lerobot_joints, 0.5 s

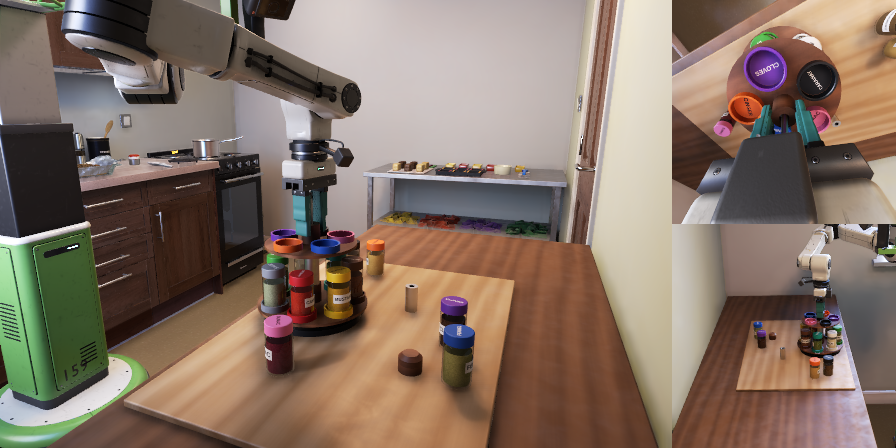R joints 55 96 -104 126 -93 75 83, 654 26 185, 0 0 -100, 23 97 0, 33. Torso joints 482. Base. Camera 1017 -684 386, -39 89 -24, 92 40 -1
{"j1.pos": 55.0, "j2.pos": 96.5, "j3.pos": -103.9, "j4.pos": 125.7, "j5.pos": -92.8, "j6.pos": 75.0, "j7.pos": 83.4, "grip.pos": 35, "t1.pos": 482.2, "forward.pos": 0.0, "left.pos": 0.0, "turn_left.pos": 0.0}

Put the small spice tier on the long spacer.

{"j1.pos": 54.8, "j2.pos": 96.0, "j3.pos": -104.5, "j4.pos": 125.5, "j5.pos": -93.7, "j6.pos": 74.7, "j7.pos": 83.5, "grip.pos": 51, "t1.pos": 482.2, "forward.pos": 0.0, "left.pos": 0.0, "turn_left.pos": 0.0}
